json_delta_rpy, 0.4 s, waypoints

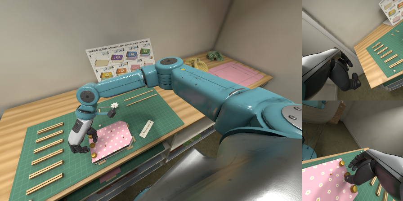R 427 50 73, 0 0 -100, -33 94 0, 25, tips 16 27 125, 24 66 126, 7 67 125. L 362 417 355, 0 0 -100, -100 0 0, 13, tips 17 -27 107, 17 -67 108, 6 -44 74. Base. Head -37 47. Camera 141 -48 519, 54 -41 -73, -60 -80 0

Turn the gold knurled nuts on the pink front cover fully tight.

{"right": {"position": {"x": 4.1, "y": -0.3, "z": -14.8}, "rotation": {"roll": 0.0, "pitch": -0.5, "yaw": 14.5}, "thumb": {"thumb_x": -0.2, "thumb_y": 0.1, "thumb_z": 0.0}, "index": {"index_x": 0.0, "index_y": -0.1, "index_z": 0.0}, "middle": {"middle_x": -0.1, "middle_y": 0.0, "middle_z": 0.4}}, "left": {"position": {"x": 0.0, "y": 0.1, "z": -0.1}, "thumb": {"thumb_x": -0.1, "thumb_y": -0.1, "thumb_z": 0.0}, "index": {"index_x": 0.9, "index_y": 0.3, "index_z": 0.0}, "middle": {"middle_x": 0.0, "middle_y": -0.1, "middle_z": 0.2}}}
